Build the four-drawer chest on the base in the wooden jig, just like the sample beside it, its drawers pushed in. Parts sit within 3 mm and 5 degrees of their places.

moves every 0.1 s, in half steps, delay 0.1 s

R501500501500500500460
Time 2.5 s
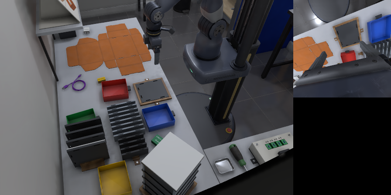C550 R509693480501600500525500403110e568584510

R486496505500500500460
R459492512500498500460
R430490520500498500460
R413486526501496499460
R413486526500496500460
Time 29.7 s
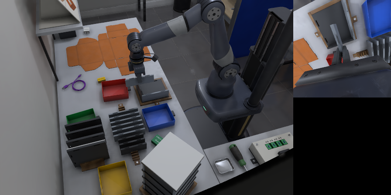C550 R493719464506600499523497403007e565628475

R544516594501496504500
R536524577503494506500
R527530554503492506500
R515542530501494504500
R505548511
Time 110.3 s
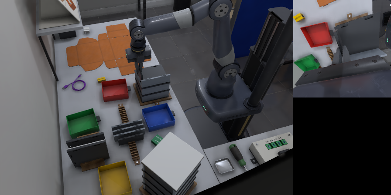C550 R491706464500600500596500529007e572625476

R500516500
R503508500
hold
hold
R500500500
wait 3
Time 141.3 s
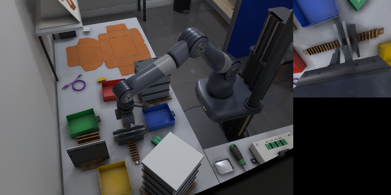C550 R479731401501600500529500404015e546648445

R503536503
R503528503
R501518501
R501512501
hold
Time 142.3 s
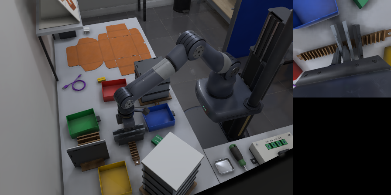C550 R479740401501600500529500404007e544650444

R503494503
R503474503
R501454504
R507446513
R514446523499500499500
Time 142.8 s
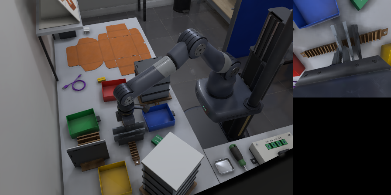C550 R479734401501600500529500404007e546649445

R523438539
R533432551499500499500
R540426561
R541430566499500499500
R541436569
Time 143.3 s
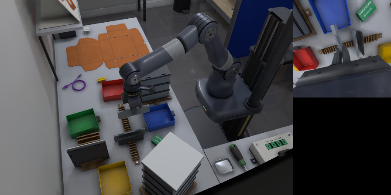C550 R487717414501600499529499404007e555637454

R544438571
R547442571
R547444574
R548446576
R548448576
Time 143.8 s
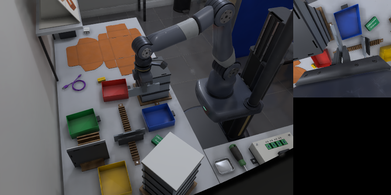C550 R499701433502600498529498404007e571626467

R548452579
R547458577
R539472566503500500500
R529486550504498501500
R514504529
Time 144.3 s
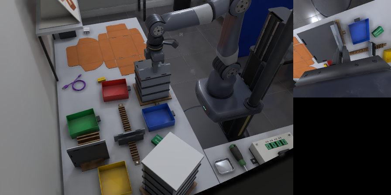C550 R511691451501600499529499404007e588620476

R505516511
R501520501
R500516500
hold
R500502500
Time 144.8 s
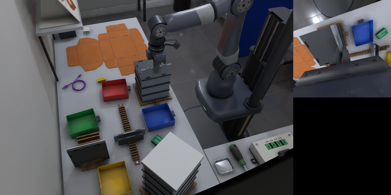C550 R512695454501600500530500405007e590620477

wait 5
R500500500
hold
hold
hold
R501502501
R501506501500502500500
R501508501
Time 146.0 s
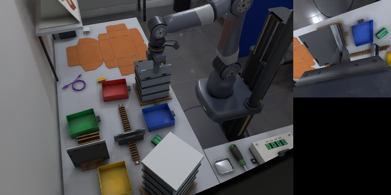C550 R512696453501600500530500405007e590620477

R500508500
R500508500
R500508503
hold
R501504501
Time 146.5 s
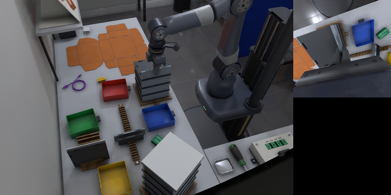C550 R512697453501600500529500404007e590620477

hold
hold
hold
R501504501500500500510
R501504501500500500509
hold
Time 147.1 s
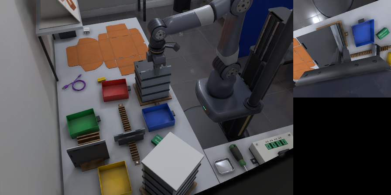C550 R512698453501600500529500404014e590620477

hold
R500486503
R500462503
R500448497
R499448493
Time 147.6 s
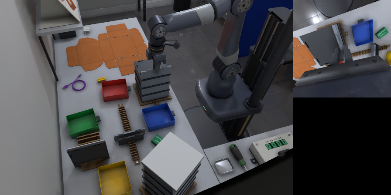C550 R512693454501600500529500404016e590620477

R495462480
R489478466
R478498443
R467518423
R460536410
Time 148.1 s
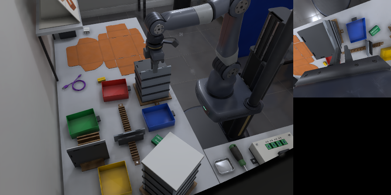C550 R508687444501600500529500404016e587621475

R459546409500500500500
R460552410
R460554416
R462556417
R463556422
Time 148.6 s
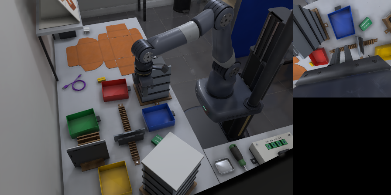C550 R497700419501600501529501404016e570627462

R464558423
R466560427
R464562429
R466564430
R471560439
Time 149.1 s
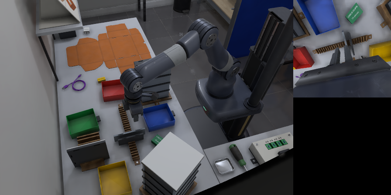C550 R487717399501600501529501404016e555640448

R478554452
R485544470
R493536487
R499524499
R501514501
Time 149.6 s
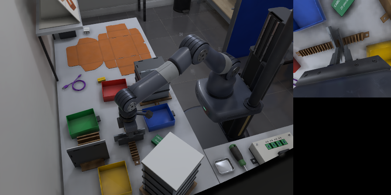C550 R482730389501600501529501404016e547651439

R500506503
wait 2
R501498501
hold
R501508501
R503524503
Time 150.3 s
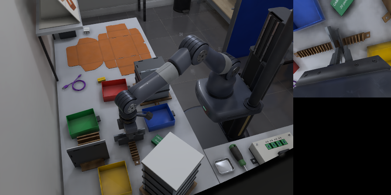C550 R482731389501600501529500404016e546652439

R503532503499502501500
R503532503
R500522503
R500514503
R501506501500500500484
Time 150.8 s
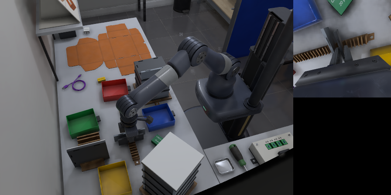C550 R482739389500600500528500404016e546653438

hold
hold
hold
R500484503
R501462501
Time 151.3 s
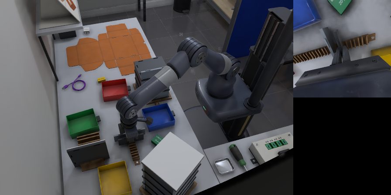C550 R482740389500600500528500404007e545654438

R501440501500492500500
R500426500499476499500
R500418511499462499500
R499412534500454500500
R502416554499452501500
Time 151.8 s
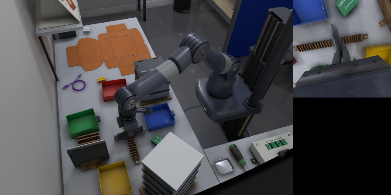C550 R482725389501600500543499410007e548650440

R503420569497452500500
R504428579500452500500
R506438584500454500500
R507442585500456500500
R507446585500458500500
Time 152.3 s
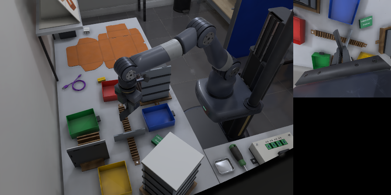C550 R483705407501600499578499437007e554639452

R506450586501460501500
R507456588501462501500
R509456589501460501500
R510458591500460500500
R511460595500458500500
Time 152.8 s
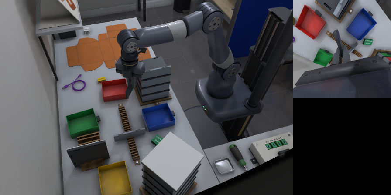C550 R484692430501600499595499470007e561631464

R513464599501456501500
R514470598501456501500
R518476596503454500500
R520486584503456500500
R522500557501464501500
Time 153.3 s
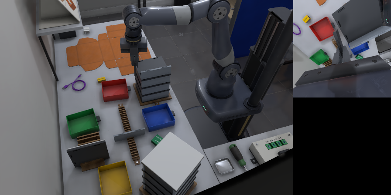C550 R488683456501600499599499511007e570625474

R516520531501476501500
R508538514
R501544504
R501538501500500500500
R501530499
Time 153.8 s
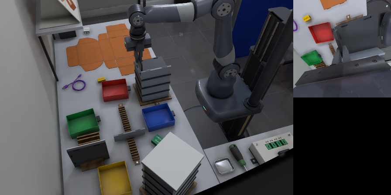C550 R491690464500600500596500529007e574624477

R500522500
R501512501
R501504501
hold
hold
